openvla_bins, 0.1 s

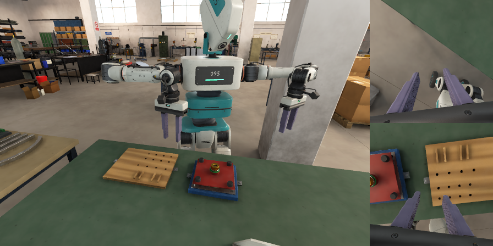R -56 60 764, -1 90 43, -89 -20 41, 50. L 505 28 881, 0 90 43, -85 22 -47, 54. Base. Camera 539, 1 -90 -43

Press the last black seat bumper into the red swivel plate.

done
